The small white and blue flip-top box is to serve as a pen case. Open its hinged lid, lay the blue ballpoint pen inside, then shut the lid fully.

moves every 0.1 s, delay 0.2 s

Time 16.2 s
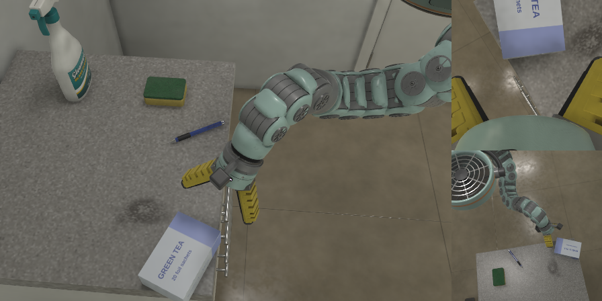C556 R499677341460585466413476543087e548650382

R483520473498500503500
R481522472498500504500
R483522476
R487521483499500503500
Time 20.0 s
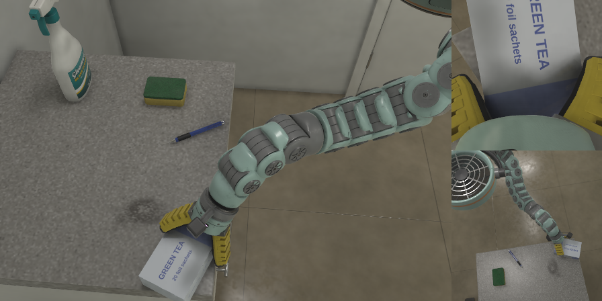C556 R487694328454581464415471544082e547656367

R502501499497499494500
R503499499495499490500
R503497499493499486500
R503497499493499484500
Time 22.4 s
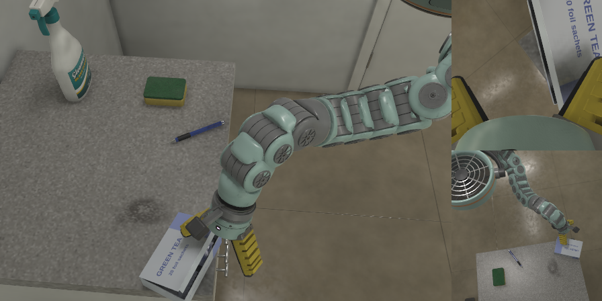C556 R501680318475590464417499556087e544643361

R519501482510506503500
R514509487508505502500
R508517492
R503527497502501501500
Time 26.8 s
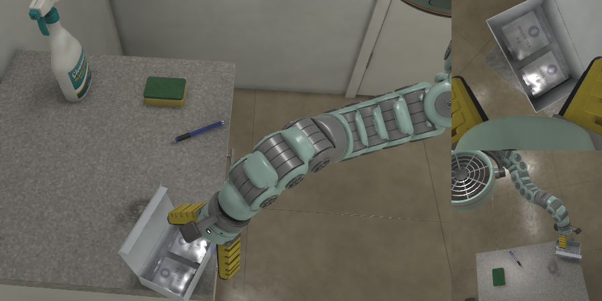C556 R492680321453586481429476567087e549643354

R501501544501506493500
R503502553501507491500
R503502558501507490460
R504502559501508490460
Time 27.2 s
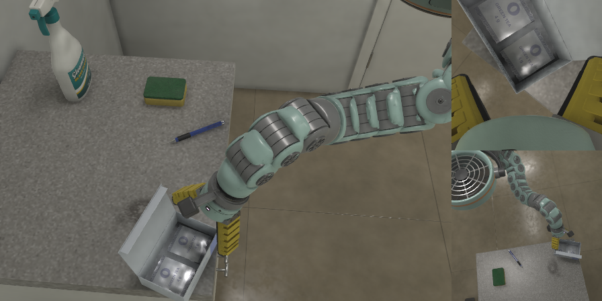C556 R492679334457589485432479571080e547643362

R503501559501508490460
R503501559501508490466
R503501560501508490500e495498535
R504501558500508490500e494498532
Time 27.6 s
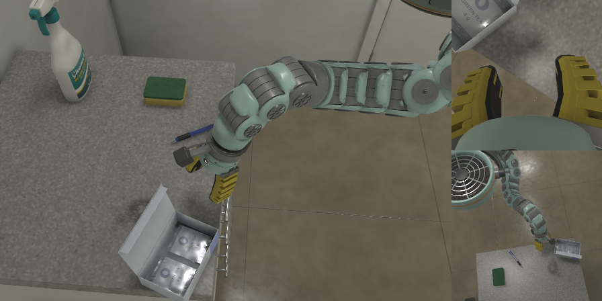C556 R494680358469595491438487578049e545641379

R504501558500508490500e495496529
R503501558501508490500
R503501556502507491500
R503501551501507491500
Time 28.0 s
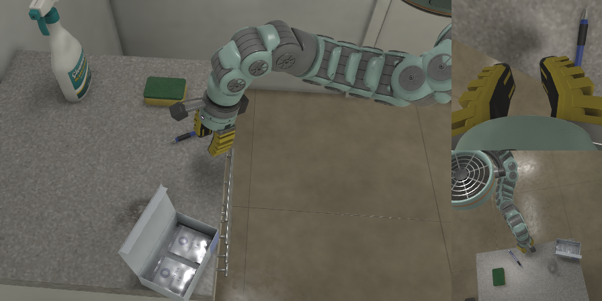C556 R495681382481598494446495584029e543640393

R503500541501506493500
R503500529501504495500
R501499515
R500500506
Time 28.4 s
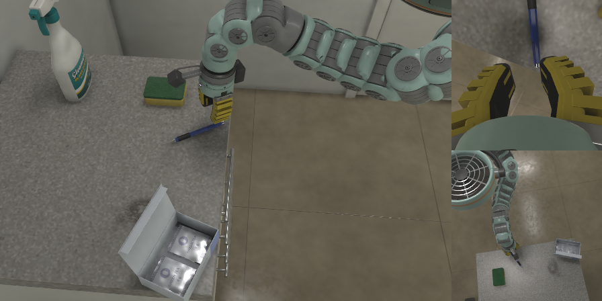C556 R496681401492600496454500589029e540636399

hold
hold
R496512497500501500500
R491525495500502500500
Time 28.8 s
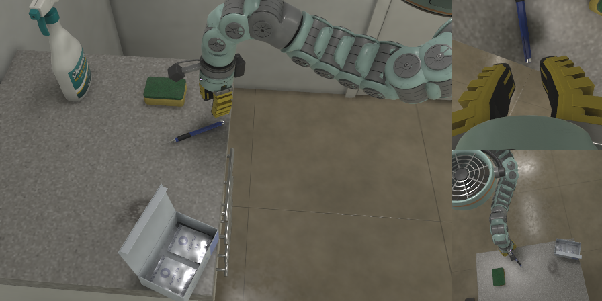C556 R496681404493600497454499589029e539635400

R490532493499502500500e490508484
R491532495e491507486
R495528497500501500500
R499524500
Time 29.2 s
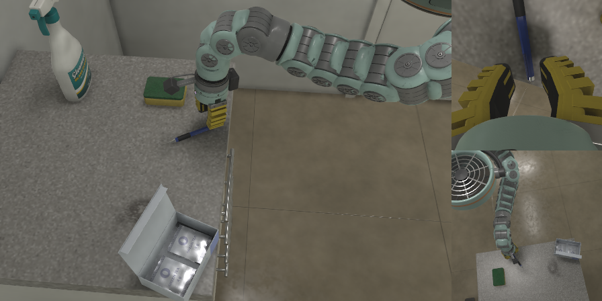C556 R493691402493600496456501590029e537637396

R499513500
hold
hold
R500500500
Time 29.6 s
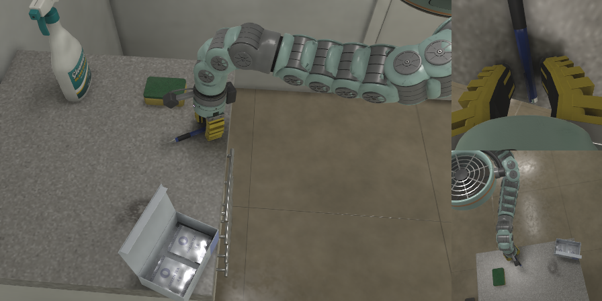C556 R492699401494600497456500590029e535640393

hold
R500503500
R500505500
R500505500
R500505500
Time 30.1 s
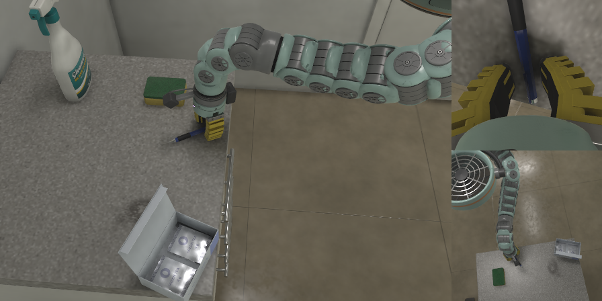C556 R492700401493600497457500590029e535640393

R500500500500500500497
hold
hold
hold
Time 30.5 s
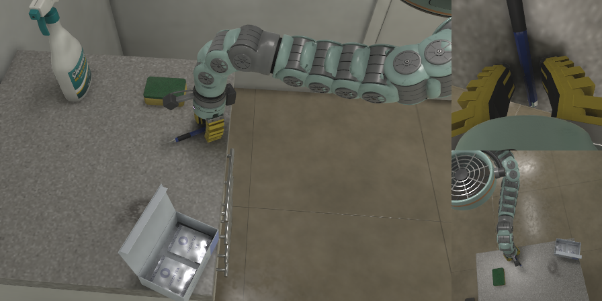C556 R492700401493600497456500590029e535641393

hold
hold
R500503500
R500505500
R500506500
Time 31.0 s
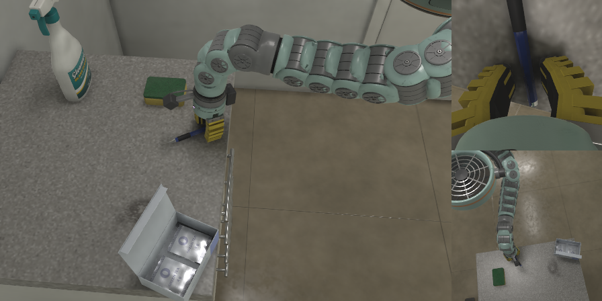C556 R492700401493600497457500590028e535641393

hold
hold
R500506500500500500490
R500506500500500501490
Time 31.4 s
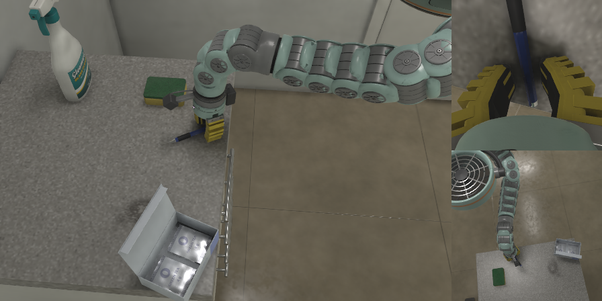C556 R492700401494600497457500590028e535641393

R500505500500500501490
hold
R500506500500500500490
R501506500500500500490
